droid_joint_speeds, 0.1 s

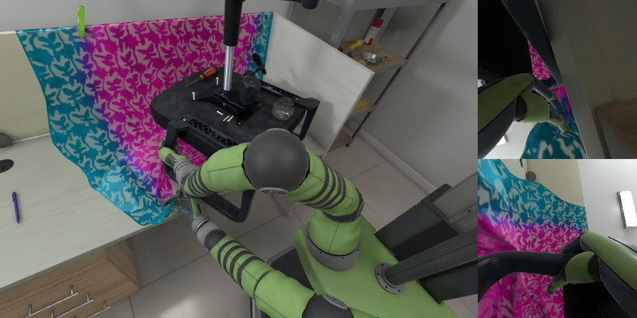R joints -18 44 -67 124 -120 51 121, 395 -725 133, -45 -76 -46, 68 -63 38, 6, tips 14 31 148, 23 56 142, 6 48 139. L joints -44 90 18 66 -34 -36 -83, 503 -564 32, 75 -63 -21, 62 77 -14, 0, tips 18 -30 147, 23 -45 144, 8 -40 143. Torso joints 353. Camera 537 -124 785, -39 -52 -76, -87 49 11

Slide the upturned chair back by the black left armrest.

[-0.09, -0.09, -0.07, 0.05, 0.00, 0.01, -0.07, 1.00, 0.000, 0.000, 0.000, 0.000, 0.000, 0.000, 0.000, 0.000, 0.000, 0.00, -0.01, 0.00, 0.02, 0.01, -0.01, -0.01, 1.00, 0.000, 0.000, 0.000, 0.000, 0.000, 0.000, 0.000, 0.000, 0.000, 0.001]
